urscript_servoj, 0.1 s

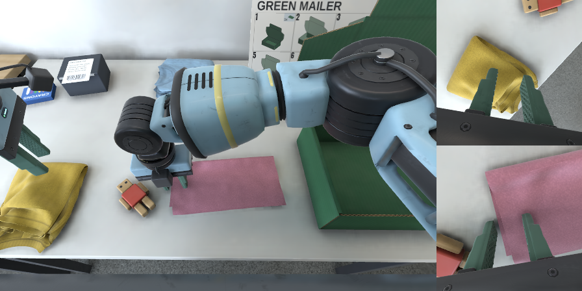R joints 120 -8 -106 83 91 -79 86, 422 102 796, 0 -8 -100, 9 -99 8, 33. L joints 116 70 -76 128 96 -99 -11, 397 312 942, 0 0 -100, -94 -35 0, 30. Torso joints 367. Base. Head 0 54. Camera 201 0 1258, 58 0 -81, 0 -100 0
servoj([2.0871, -0.1406, -1.8558, 1.4535, 1.5967, -1.3714, 1.5003]) # right
rq_move(179) # right
servoj([2.0310, 1.2192, -1.3213, 2.2349, 1.6708, -1.7310, -0.1913]) # left
rq_move(186) # left
set_torso([0.367])
set_base([0.000, 0.000, 0.0000])
set_head([0.0009, 0.9499])

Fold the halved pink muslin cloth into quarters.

servoj([2.0806, -0.1427, -1.8599, 1.4483, 1.5921, -1.3679, 1.4989]) # right
servoj([2.0307, 1.2193, -1.3215, 2.2339, 1.6706, -1.7307, -0.1923]) # left
